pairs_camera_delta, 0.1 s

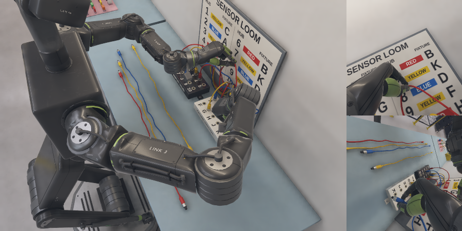R 196 26 938, 40 52 75, -70 -36 62, 2, tips 20 34 124, 16 58 125, 7 45 64, -10 42 57, -22 41 52. L 217 -197 970, 84 28 47, -52 69 51, 0, tips 15 -41 125, 16 -53 126, 7 -45 63, -10 -43 56, -22 -42 51. Base. Camera 896, 0 -61 -79

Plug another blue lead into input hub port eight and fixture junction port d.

R: position x=-2 y=-16 z=+17 rotation rx=+6.5 ry=+6.3 rz=+3.4 grip=-2 thumb thumb_x=+0 thumb_y=+15 thumb_z=-5 index index_x=+2 index_y=-14 index_z=-5 middle middle_x=+0 middle_y=+1 middle_z=-1 ring ring_x=+0 ring_y=+1 ring_z=-1 little little_x=+1 little_y=+0 little_z=+0 | L: position x=+0 y=+0 z=+0 thumb thumb_x=+2 thumb_y=-16 thumb_z=-6 index index_x=+3 index_y=+16 index_z=-7 middle middle_x=+0 middle_y=+0 middle_z=+0 ring ring_x=+0 ring_y=+0 ring_z=+0 little little_x=+0 little_y=+0 little_z=+0 | base forward=+0 left=+0 turn_left=+0.0
